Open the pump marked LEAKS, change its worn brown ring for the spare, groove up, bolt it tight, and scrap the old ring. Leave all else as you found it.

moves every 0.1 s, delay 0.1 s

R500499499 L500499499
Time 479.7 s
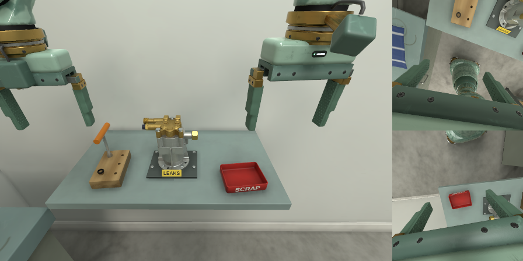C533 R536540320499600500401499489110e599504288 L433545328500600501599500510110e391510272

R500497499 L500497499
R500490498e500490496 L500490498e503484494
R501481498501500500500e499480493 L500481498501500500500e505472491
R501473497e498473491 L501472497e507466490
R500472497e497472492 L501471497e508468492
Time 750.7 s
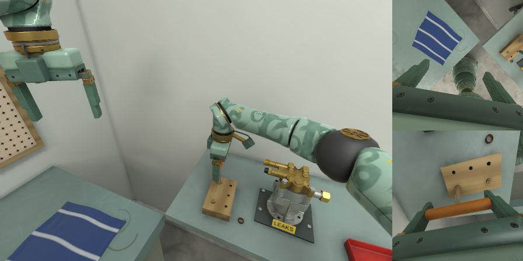C533 R520615371501600500465500406104e565553314 L432546338500600500599500510110e397505276

hold
hold
R500499500500500500510
hold
R500499499
R500500499
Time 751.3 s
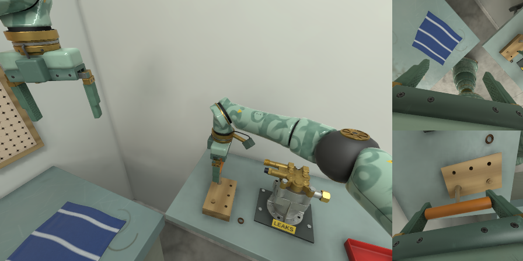C533 R520615371501600500465500406110e565553314 L432546338500600500599500510110e397505276

hold
hold
hold
hold
R500493499
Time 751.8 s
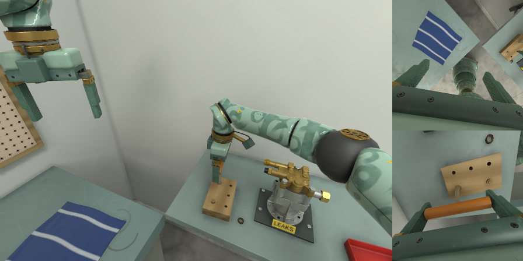C533 R520615371501600500465500406110e565553314 L432546338500600500599500510110e397505276

R500486499
R500476500
R501470499
R504475491
R508487482
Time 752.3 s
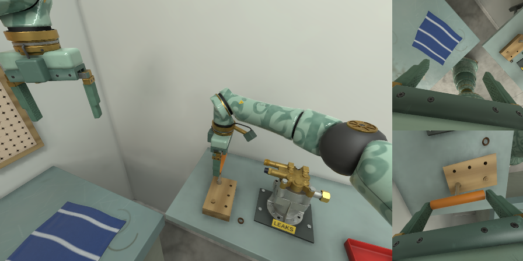C533 R520605370501600500465500406110e568547315 L432546338500600500599500510110e397505276

R514500471500499500500
R517510463500498500460
R518523462499498501460
R516533465499499501460
R515540467499499500463
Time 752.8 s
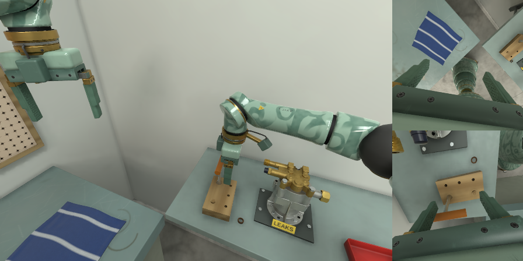C533 R527610355500600500467500405062e587552310 L432546338500600500599500510110e397505277

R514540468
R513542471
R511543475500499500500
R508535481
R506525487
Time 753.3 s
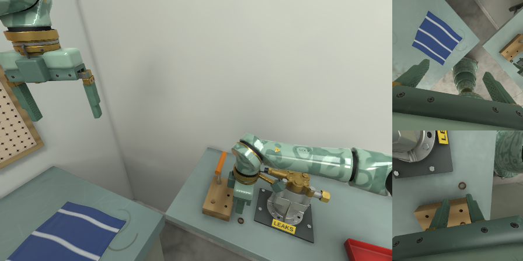C533 R534629342501600500469501405034e595561305 L432546338500600500599500510110e397505276

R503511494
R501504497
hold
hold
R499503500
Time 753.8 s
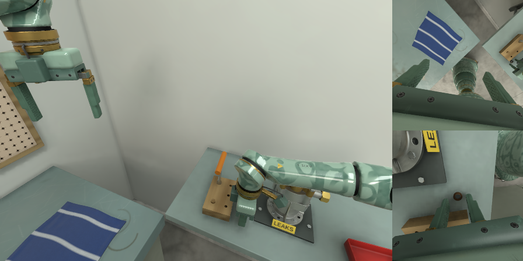C533 R535636338501600500469501405034e596565303 L432546338500600500599500510110e397505276

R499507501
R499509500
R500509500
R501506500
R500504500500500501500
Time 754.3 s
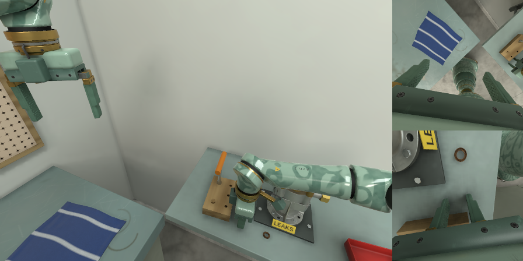C533 R535640338501600500469500405034e595567303 L432546338500600500599500510110e397505276

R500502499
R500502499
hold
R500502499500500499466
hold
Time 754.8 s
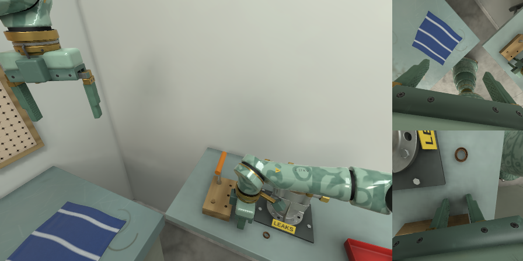C533 R535641338500600500469500405033e595568302 L432546338500600500599500510110e397505277

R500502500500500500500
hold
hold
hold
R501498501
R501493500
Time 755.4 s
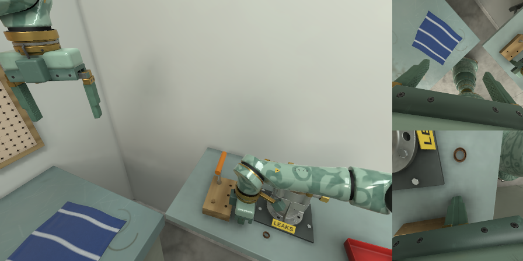C533 R535641338500600500469500405000e595568303 L432546338500600500599500510110e397505277

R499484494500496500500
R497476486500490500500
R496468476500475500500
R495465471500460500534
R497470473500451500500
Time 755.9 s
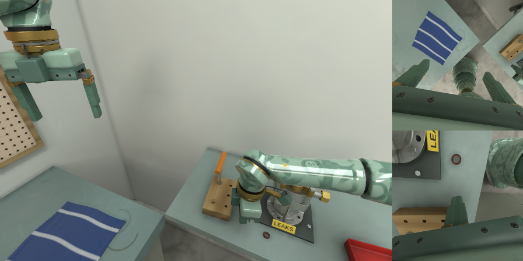C533 R534630331500600500494500400000e599562302 L432546338500600500599500510110e397505276

R499479476499447499500
R501487482499446499500e504479501
R502491486499446500500e504481500
R504494489499446500500e506484498
R505497491499446500500e505485498
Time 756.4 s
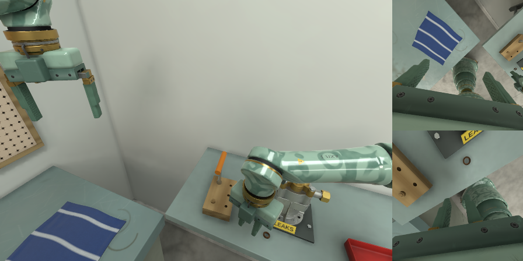C533 R534621321500600500584500446034e602549302 L432546338500600500599500510110e397505276

R506499493500446500500
R506500494500446500500
R507501495500446500500
R509502496499446500500
R510503497499445500500
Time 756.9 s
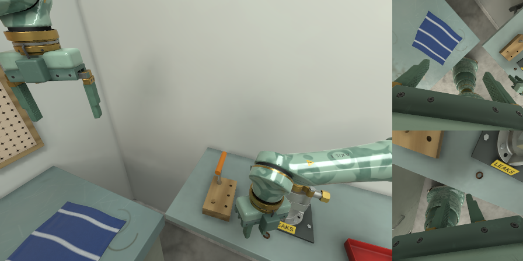C533 R537621318500600501595500530034e604544301 L432546338500600500599500510110e397505276

R510504499500446500500
R509505500500446501500
R510506502500445501500
R511508504500446500500e500491499
R511509505500447500500
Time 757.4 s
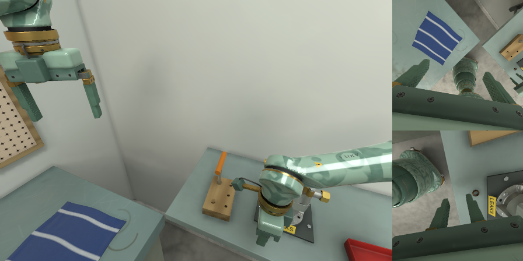C533 R543624319500600500518500598034e606539299 L432546338500600500599500510110e397505276

R511511507500446500500
R512513509500445500500
R513516512500445500500e501504500
R512517514500448500500e501510500
R510516513500457500500e501513500
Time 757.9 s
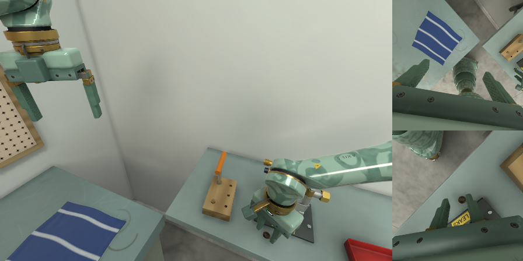C533 R549632324500600500429500571034e607540299 L432546338500600500599500510110e397505276

R507511510500468500500e501508500
R504506505500483500500e502505499
hold
hold
hold
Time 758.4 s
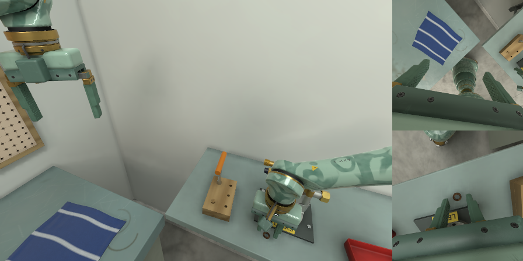C533 R551635327500600500412500547034e607543299 L432546338500600500599500510110e397505277

hold
R501503500
R502507500
R501509500
R500509499
R500507499
